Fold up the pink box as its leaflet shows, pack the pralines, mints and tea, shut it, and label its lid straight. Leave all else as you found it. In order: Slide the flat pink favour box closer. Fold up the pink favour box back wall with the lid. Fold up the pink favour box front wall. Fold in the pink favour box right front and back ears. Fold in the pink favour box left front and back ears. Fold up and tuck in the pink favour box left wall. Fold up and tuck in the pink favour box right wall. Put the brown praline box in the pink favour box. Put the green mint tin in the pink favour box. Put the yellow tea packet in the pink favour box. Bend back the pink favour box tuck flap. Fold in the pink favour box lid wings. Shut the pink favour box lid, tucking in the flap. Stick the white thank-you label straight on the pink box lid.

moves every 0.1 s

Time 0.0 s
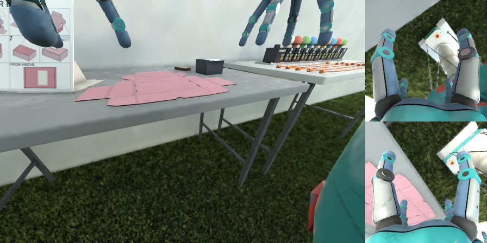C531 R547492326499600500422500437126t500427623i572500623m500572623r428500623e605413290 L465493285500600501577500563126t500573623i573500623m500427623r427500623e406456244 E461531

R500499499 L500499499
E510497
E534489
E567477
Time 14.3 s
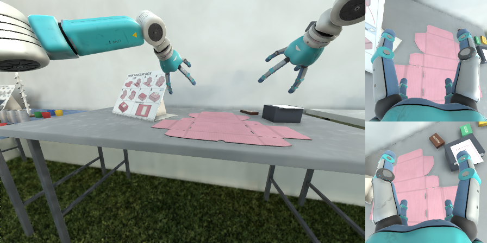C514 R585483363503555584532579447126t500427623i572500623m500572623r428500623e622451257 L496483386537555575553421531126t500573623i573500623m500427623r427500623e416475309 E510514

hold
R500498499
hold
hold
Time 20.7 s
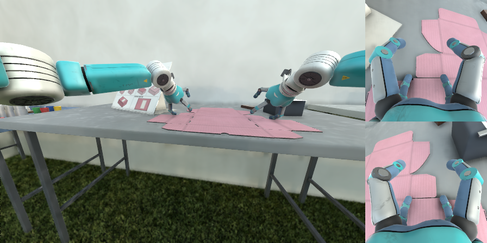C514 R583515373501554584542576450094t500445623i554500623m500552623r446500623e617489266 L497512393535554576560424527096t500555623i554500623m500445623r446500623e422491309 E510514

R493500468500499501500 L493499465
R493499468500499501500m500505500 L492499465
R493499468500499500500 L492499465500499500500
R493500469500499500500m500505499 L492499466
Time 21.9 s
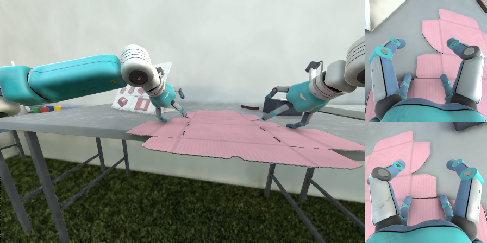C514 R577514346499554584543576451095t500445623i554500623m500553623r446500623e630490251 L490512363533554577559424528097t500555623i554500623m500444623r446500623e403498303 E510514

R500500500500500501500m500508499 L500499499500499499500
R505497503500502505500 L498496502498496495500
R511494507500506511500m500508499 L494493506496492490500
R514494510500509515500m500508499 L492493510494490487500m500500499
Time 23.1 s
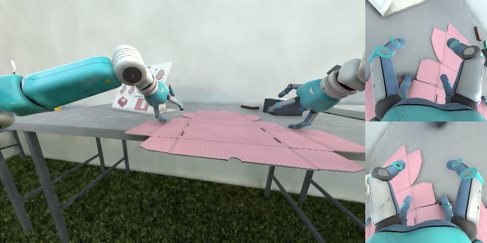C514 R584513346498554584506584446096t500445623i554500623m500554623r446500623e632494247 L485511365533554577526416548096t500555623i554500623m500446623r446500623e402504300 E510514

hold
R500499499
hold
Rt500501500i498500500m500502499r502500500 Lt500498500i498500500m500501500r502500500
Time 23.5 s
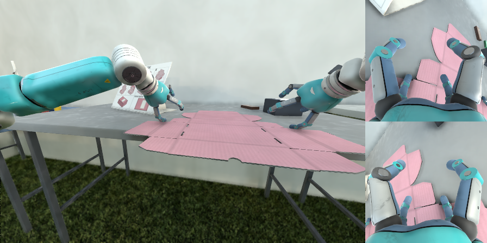C514 R584514345499554584505584446095t500445623i554500623m500554623r446500623e632494247 L485511365533554577526416548095t500555623i554500623m500446623r446500623e402504300 E510514

R500490501500500501500t500505500i495500500m500497500r505500500 L501489499500502501500t500495500i495500500m500505500r505500500
R501477505499500503500m500496500 L503476498500503502500i495500500r505500500
R501474509498501508500t500504500i495500500m500495500r505500500 L506477490501508504500t500496500i495500500m500505500r505500500e497482505
R501483511496503513500t500502500i496500500m500495500r504500500 L509491480501513506500i495500500m500505500r505500500
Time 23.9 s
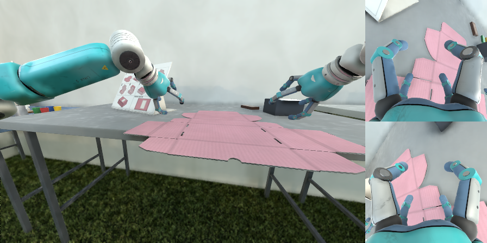C514 R584507348495556583497583444087t500450623i549500623m500550623r451500623e632491249 L487505362537555575534417545086t500550623i549500623m500451623r451500623e401499301 E510514

R500492512496504516500t500502500m500496500 L511500474501516508500t500498500i495500500m500505500r505500500
R501495513496504517500t500499500i497500500m500498500r503500500 L513502473501517508500t500498500i495500500m500505500r505500500
R501496513495503517500t500508500i485500499m500486499r515500499e496499507 L513502473501518508500t500497500i495500500m500505500r505500500
R501495512495503517500t500502500i499500500m500499500r501500500 L512502473501517509500t500496500i495500500m500505500r505500500
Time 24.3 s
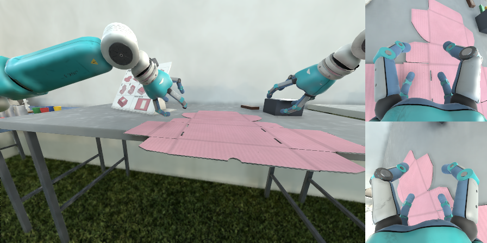C514 R585505354485560579474575439076t500454623i541500623m500543623r459500623e629490252 L492506351548559565554422532077t500547623i544500623m500456623r456500623e399496301 E510514

R501496512495504517500 L512503473501517509500t500496500i495500500m500505500r505500500
R501496512495504517500 L513503473501517508500t500495500i495500500m500505500r505500500
R501496513495503517500 L512502473501517508500t500495500i495500500m500505500r505500500
R501496513495503517500 L512502473501517509500t500495500i495500500m500505500r505500500
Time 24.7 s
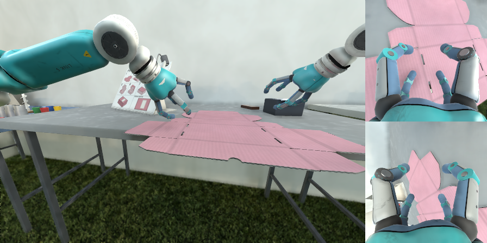C514 R585504360474561575453560435080t500453623i546500623m500546623r454500623e627491255 L498508339554565553570430515066t500542623i538500623m500462623r462500623e399493302 E510514

R501497512495504517500i501500500 L512502473501517509500t500495500i495500500m500505500r505500500
R501497512495504517500 L512502473501517508500t500495500i495500500m500505500r505500500
R501496512496504517500 L512502473501518508500t500495500i495500500m500505500r505500500
R501496512496504517500 L513502473501518508500t500495500i495500500m500505500r505500500
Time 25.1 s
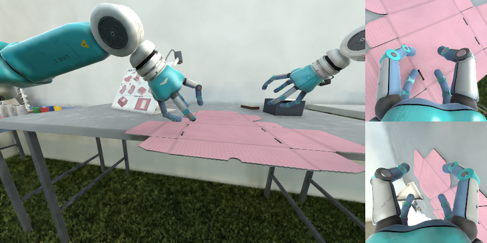C514 R585503365463558573436541435080t500453623i546500623m500546623r454500623e623493259 L503510327558571540579439494055t500536623i533500623m500467623r467500623e401490304 E510514

R501496512495503517500 L513503473501517508500t500495500i495500500m500505500r505500500
R501496513495503517500 L513502473502517508500t500495500i495500500m500505500r505500500
R501497513495504517500 L513502473501517509500t500495500i495500500m500505500r505500500
R501499512495504517500 L513502473501517509500t500495500i495500500m500505500r505500500
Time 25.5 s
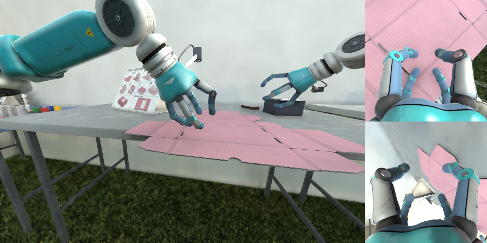C514 R585502371452552571425518436080t500453623i546500623m500546623r454500623e618494263 L509512316556578527582450472043t500530623i527500623m500473623r473500623e407487307 E510514

R501504512495504516500 L513502474501517508500t500495500i495500500m500505500r505500500
R500511512496503515500 L513502473501517508500t500495500i495500500m500505500r505500500
R500519509498502510500 L513502473501517509500t500495500i495500500m500505500r505500500e522489506
R500527504499501504500 L513502474501517509500t500495500i495500500m500505500r505500500
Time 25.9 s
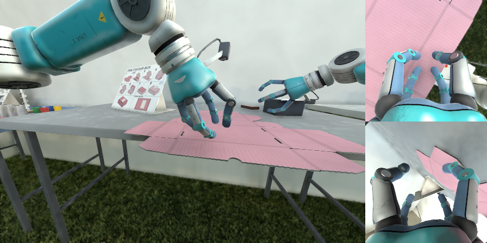C514 R585509375446547570421500439080t500453623i546500623m500546623r454500623e613497267 L515513304551585514578462451032t500523623i522500623m500478623r478500623e416483309 E510514

R500520501 L509501481501512506500t500495500i495500500m500506500r505500500
R499508500 Lt500495500i495500500m500506500r505500500
Lt500495500i495500500m500506500r505500500
Lt500495500i495500500m500506500r505500500
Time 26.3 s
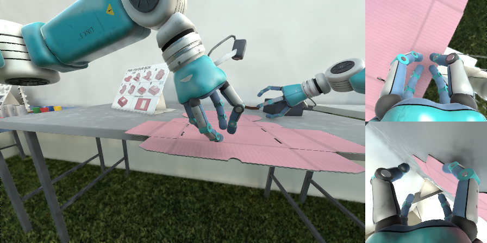C514 R585513376446547570421500439080t500453623i546500623m500546623r454500623e612500267 L516514301549587511575465445019t500517623i516500623m500484624r484500623e420482310 E510514

L500499499t500495500i495500500m500506500r505500500
Lt500495500i495500500m500506500r505500500
Lt500495500i495500500m500506500r505500500
Lt500495500i494500500m500506499r506500500
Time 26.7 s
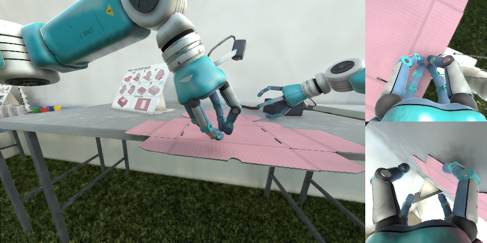C514 R585513376446547570421500439080t500453623i546500623m500546623r454500623e612500267 L516514301549587511576465445009t500512623i512500623m500490624r488500623e420482310 E510514

R500497500 Lt500495500i494500500m500507499r506500500
Lt500495500i494500500r506500500
R499498499 Lt500495500i494500499r506500499
Li495500498m500503498r505500498
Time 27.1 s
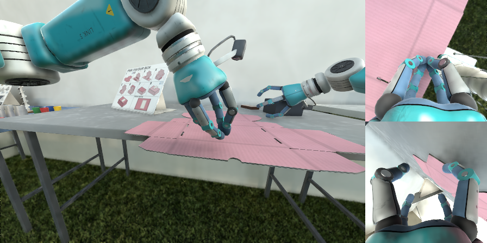C514 R585513376446547570421500439080t500453623i546500623m500546623r454500623e612499267 L516514301549587511576465445001t500508624i508500625m500493625r492500625e420482310 E510514

L500500499t500495497i491500495m500509495r509500495
L500507499t500494496i490500495m500510495r510500495
L500514499t500495497
L501516498m500509496
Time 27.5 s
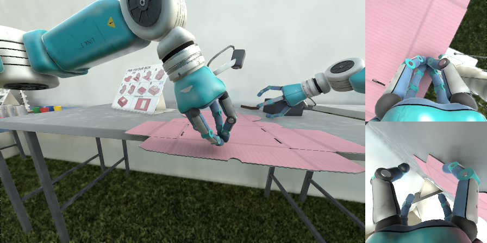C514 R585513376446547570421500439080t500453623i546500623m500546623r454500623e612499267 L516518301549587511576465445000t500507624i507500624m500494624r493500624e420484310 E510514

L501515498
L500513499
L499512500i492500496r508500496
L499512499
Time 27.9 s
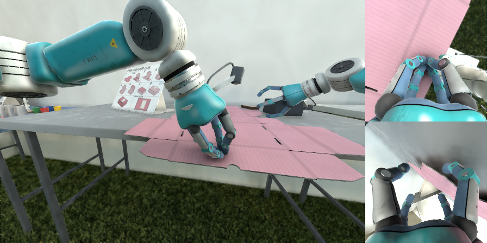C514 R585513376446547570421500439080t500453623i546500623m500546623r454500623e612499267 L516525300549587511576465445000t500507624i507500625m500494624r493500624e420488309 E510514

L500510499m500508496
L500505499
hold
hold
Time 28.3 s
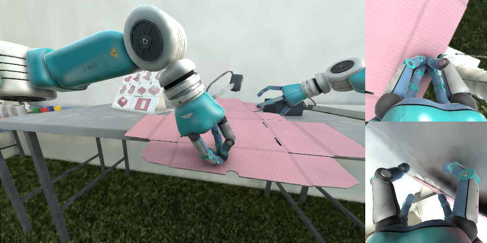C514 R585513376446547570421500439080t500453623i546500623m500547623r454500623e612499267 L516527300549587511576465445000t500507624i507500625m500494624r493500625e420490309 E510514

R489498507
R477498514 Lm500507496r507500496
R471498517 Li493500496
R475498516
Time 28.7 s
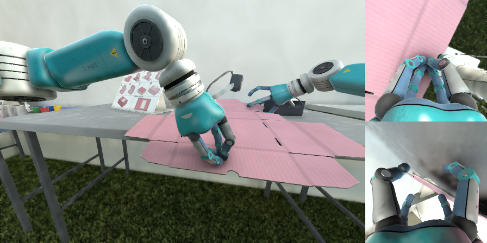C514 R576513382446547570421500439080t500453623i546500623m500547623r454500623e606498272 L516527300549587511576465445000t500507624i507500624m500494624r492500624e420490309 E510514

R485498510
R494498503 Lr507500496
Lt500496497i493500496
hold
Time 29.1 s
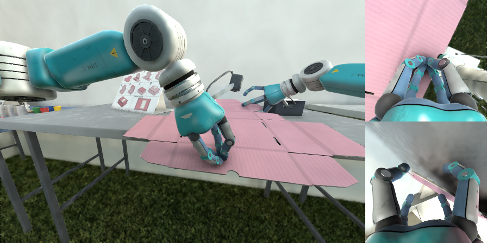C514 R573513383446547570421500439080t500453623i546500623m500547623r454500623e602496274 L516527300549587511576465445000t500507623i508500624m500494624r492500624e419490309 E510514

L500498499
L500493499m500506496
L500487500
L500483500i494500496r506500496
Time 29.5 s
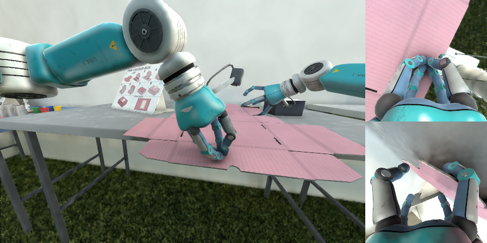C514 R573513383446547570421500439080t500453623i546500623m500547623r454500623e602496274 L516524300549587511576465445000t500507623i507500624m500494624r493500624e420488309 E510514

L501482500501501500500
L501478503505503501500t500496498
L502475507509505501500
L503482510512507502500
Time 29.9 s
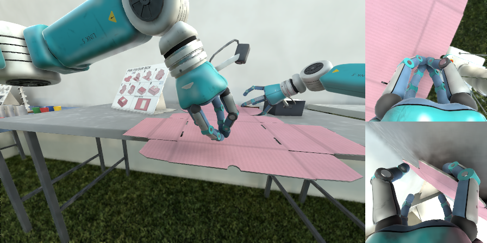C514 R574513383446547570421500439080t500453623i547500623m500547623r454500623e602496274 L517515303549586516573471438000t500507623i508500623m500494623r492500623e421482310 E510514

L503492512515509503500
L504498513517510503500m500506497
L504499513517509503500r506500497
L504499513516509503500i494500497
